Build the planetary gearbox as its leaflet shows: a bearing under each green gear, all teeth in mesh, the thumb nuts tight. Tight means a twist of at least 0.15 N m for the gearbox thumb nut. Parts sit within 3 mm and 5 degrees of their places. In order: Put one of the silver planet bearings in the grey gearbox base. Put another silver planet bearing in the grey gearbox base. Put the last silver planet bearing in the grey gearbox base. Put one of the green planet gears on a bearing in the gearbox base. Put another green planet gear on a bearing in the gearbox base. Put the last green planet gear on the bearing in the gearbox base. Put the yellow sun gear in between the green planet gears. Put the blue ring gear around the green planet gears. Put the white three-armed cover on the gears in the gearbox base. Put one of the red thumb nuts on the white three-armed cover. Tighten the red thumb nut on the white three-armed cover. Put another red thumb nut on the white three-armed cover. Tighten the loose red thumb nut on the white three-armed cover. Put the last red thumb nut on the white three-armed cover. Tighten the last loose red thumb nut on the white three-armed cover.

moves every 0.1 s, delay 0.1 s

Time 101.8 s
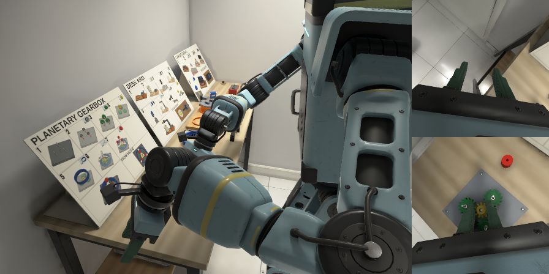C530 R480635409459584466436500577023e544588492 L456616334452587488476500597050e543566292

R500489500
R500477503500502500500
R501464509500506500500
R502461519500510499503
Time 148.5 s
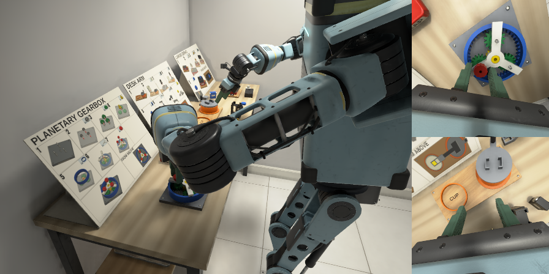C530 R513615546459587528557500582060e605557562 L473632412500600500558500419034e497562339

L500501500500444500500
L500500500499444500500
L500500501499444500500
L500500500499444500500
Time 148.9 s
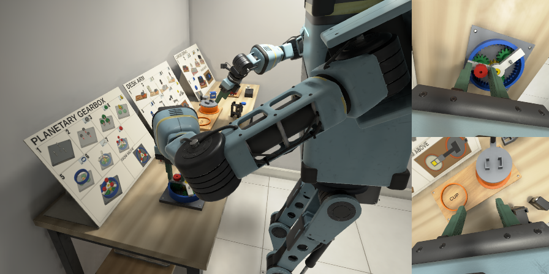C530 R513615546459587528557500582060e605557562 L473632412500600501599500489034e499567339

L500500500499444500500
L500500500499444500500
L500500500499444500500
L501500500499444500500
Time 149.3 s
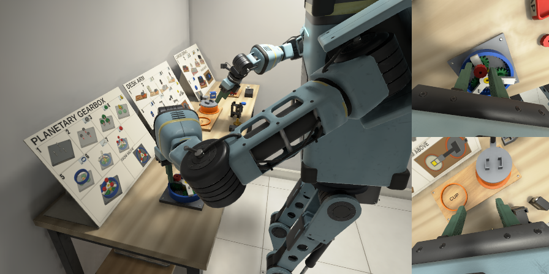C530 R513615546459587528557500582060e605557562 L473632412500600501575499566034e502571339

L500500500499444500500
L500500500499444500500
L500501500499444500500
L500501500499444500500
